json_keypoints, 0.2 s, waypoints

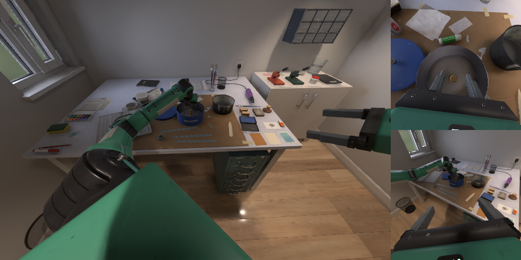R 553 -14 362, 15 89 -42, 99 -12 10, 110. L 659 598 111, 47 28 -84, 53 -85 0, 50. Camera 116 57 595, 54 49 -69, 67 -74 0
{"right": {"points": [534.6, -120.7, 412.9, 488.3, -6.0, 355.2, 616.7, -21.1, 368.6]}, "left": {"points": [603.1, 563.8, 211.5, 677.6, 568.3, 111.4, 641.0, 627.6, 111.0]}}

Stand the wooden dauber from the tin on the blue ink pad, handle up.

{"right": {"points": [534.8, -120.9, 412.6, 488.6, -6.1, 355.0, 617.0, -21.3, 368.5]}, "left": {"points": [602.9, 563.4, 206.8, 677.4, 567.9, 106.6, 640.8, 627.2, 106.2]}}
